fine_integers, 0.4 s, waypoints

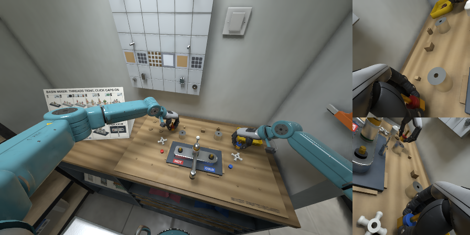R 573 -208 60, 0 0 -100, 59 81 0, 17, tips 16 29 124, 24 61 125, 6 62 126. L 607 159 63, 0 0 -100, -82 58 0, 17, tips 15 -29 124, 23 -62 125, 6 -62 125. Base. Camera 147 20 577, 72 18 -67, 24 -97 0
57273,-20784,5963,-9697,-29855,8,1729,1578,2940,12419,2370,6124,12507,646,6212,12566,60666,15882,6252,-14409,27911,52,1743,1467,-2943,12395,2338,-6176,12520,583,-6197,12466,0,0,0

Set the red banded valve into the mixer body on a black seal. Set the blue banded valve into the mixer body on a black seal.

53268,-15473,8516,-4935,-31049,7,228,1590,4781,11820,2268,5480,12261,575,5168,12119,55146,12711,9069,-18172,25640,73,149,1709,-4747,11787,2176,-5121,12148,556,-5321,12088,-4,0,0
